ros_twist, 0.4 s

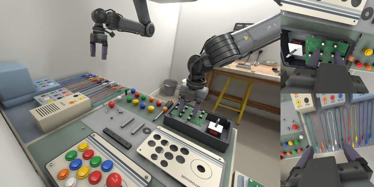R 275 -290 223, 17 0 -99, 0 -100 0, 94. L 259 279 75, 0 0 -100, 0 -100 0, 47. Base. Camera 750 375 400, -71 -52 -48, -60 80 4

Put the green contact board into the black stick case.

right_twist: {linear: {x: 0.000, y: 0.000, z: 0.000}, angular: {x: 0.00, y: 0.00, z: 0.00}}
right_gripper: {position: 0.094}
left_twist: {linear: {x: -0.001, y: 0.000, z: -0.061}, angular: {x: 0.00, y: 0.00, z: 0.00}}
left_gripper: {position: 0.041}
cmd_vel: {linear: {x: 0.000, y: 0.000}, angular: {z: 0.000}}
